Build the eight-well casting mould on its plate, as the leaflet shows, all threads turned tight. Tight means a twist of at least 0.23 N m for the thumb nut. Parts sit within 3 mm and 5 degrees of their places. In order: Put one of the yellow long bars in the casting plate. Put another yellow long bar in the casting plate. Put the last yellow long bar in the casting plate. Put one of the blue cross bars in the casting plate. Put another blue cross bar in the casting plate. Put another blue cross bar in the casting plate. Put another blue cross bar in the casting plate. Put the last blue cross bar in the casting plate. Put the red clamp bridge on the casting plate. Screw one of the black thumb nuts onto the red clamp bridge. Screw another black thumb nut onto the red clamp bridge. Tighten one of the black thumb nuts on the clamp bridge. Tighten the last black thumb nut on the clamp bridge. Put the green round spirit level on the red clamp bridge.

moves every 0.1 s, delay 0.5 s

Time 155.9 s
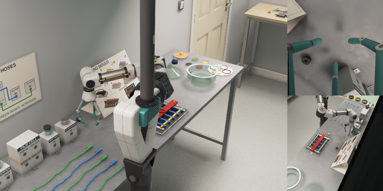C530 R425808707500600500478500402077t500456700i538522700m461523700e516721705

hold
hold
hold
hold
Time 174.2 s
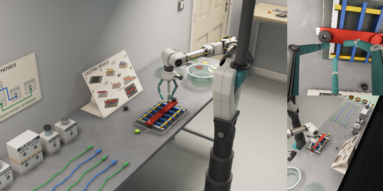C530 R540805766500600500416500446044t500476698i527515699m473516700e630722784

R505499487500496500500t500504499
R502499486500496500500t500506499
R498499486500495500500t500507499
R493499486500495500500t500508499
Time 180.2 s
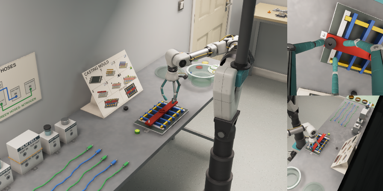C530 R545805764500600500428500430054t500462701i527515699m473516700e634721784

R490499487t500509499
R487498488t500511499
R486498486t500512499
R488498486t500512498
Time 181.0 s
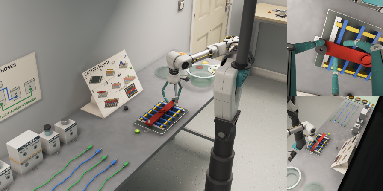C530 R546805757501600500428501431051t500466700i527515699m473516700e630723784

hold
hold
R491494500i499500500m501499499
R480489501500499500500
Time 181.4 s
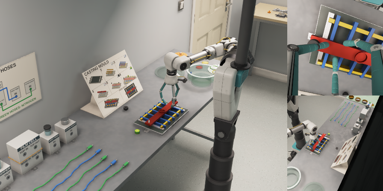C530 R543805754500600500428500430046t500474699i527515699m473516700e629724784

R462488503500495500500e468503500
R448490504500491500500e455505498
R438494505500486500500e446507495
R434496505500484500500e443507492
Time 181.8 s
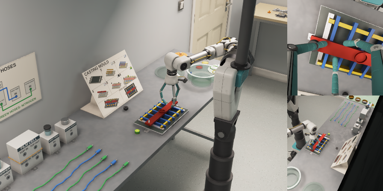C530 R543805754500600500428500430048t500470699i527515699m473515700e628724784

R433497506500482501500
R433498506501482501500
R433498506501481501500
R433499506501481501500
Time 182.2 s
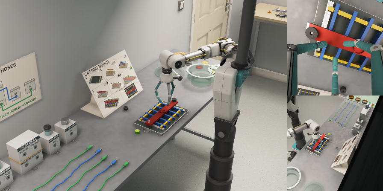C530 R531802756500600500433500426047t500470699i526515699m474515699e615726783

R433501506501481501500
R434504506501482501500
R440511505501484501500
R448516504501487501500
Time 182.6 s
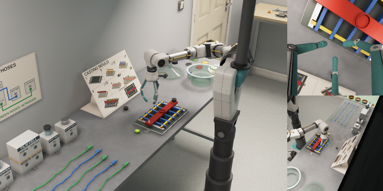C530 R508802758501600499449500414047t500470699i526515699m474515699e595728778

R465521503
R480520502501496501500
R493514500
R499507499
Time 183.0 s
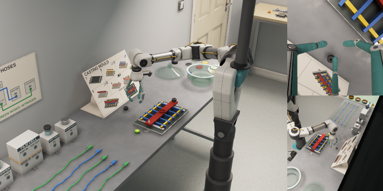C530 R486803760501600499468500405047t500470699i526515699m474515699e575728769

hold
hold
hold
R501506499
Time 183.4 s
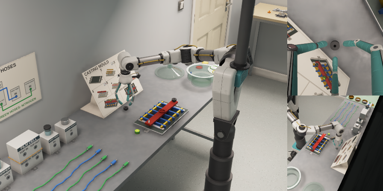C530 R474810761501600500477500403047t500470699i526515699m474515699e566729762

R501513498e498503497
R501518498
R501516498
R501511498
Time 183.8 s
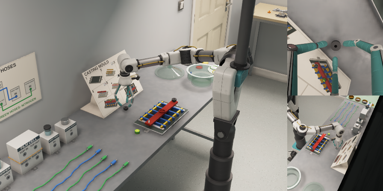C530 R474811761500600500477500403047t500470699i526515699m474515699e566730762

hold
hold
hold
hold
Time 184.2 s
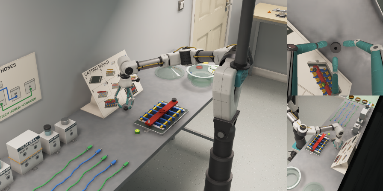C530 R474816761500600500477500403047t500470699i526515699m474515699e566731761

Rt500512501i489493501m511494501
hold
Rt500511500i490494500m510495500
Rt500505499m505497499
Rt500508498i491496498m508495498
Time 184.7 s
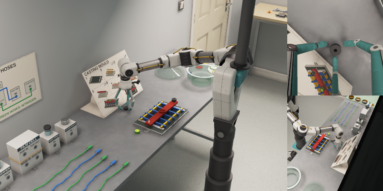C530 R474818761500600500477500403047t500470699i526515699m474515699e566732761

Rt500511497i488494496m511493497
Rt500513496i485493495m514491496
Rt500514496i482491494m517489495
Rt500515495i481489493m518488493
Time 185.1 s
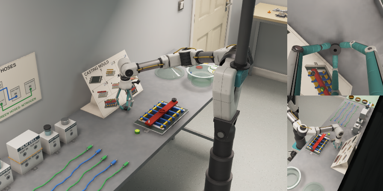C530 R474818761500600500477500403026t500481700i517510701m483510700e566732761

Rt500516495i482488493
hold
hold
R501487498
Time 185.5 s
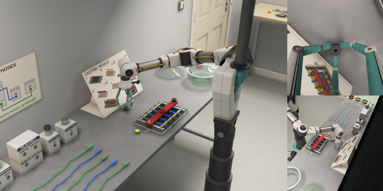C530 R474818761500600500477500403024t500483700i516511700m483510701e566732761

R502475496
R506459490500499500500
R514452480500497500500
R523455466500494500500
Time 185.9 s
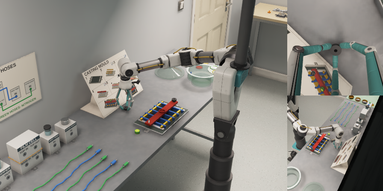C530 R474818761500600500477500403024t500484700i516510700m483510701e566732761

R530463455500493500500
R535477447500492499500e520496514
R538487443500491499500
R539494442499491499500
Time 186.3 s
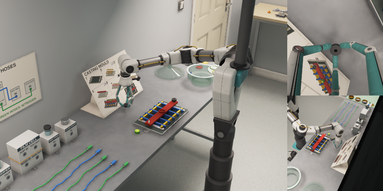C530 R476808759500600500478500402024t500484700i516510700m483510701e568728764

R540497441499491499500
R539499441499491499500
R539500442500491499500
R536502445500492499500
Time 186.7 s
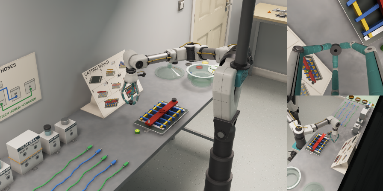C530 R486798743499600501487501401024t500484700i516510700m483510701e575727769

R533504450500493499500
R526507461
R518509473
R510507485
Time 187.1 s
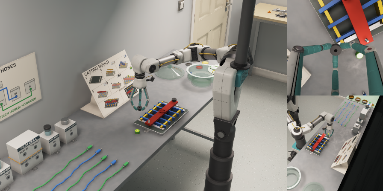C530 R499798725499600500497500400024t500484700i516510700m483510701e578730771

R505504492499500500500
hold
hold
R500499499
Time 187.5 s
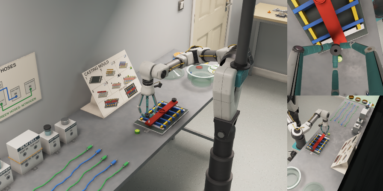C530 R509800711500600501503501400024t500484700i516510700m483510701e579733769

hold
hold
R500501499
R500504499
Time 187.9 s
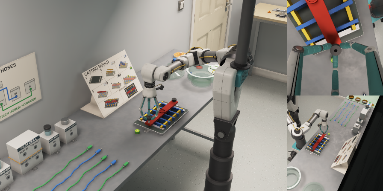C530 R510801709500600500503500400024t500484700i516510700m483510701e579734769

R501506498
R501507498
R501506498
R500505499501503500500
R500503499501522500500
R500501499500544500500t500501500i496497499m504497498e503508498
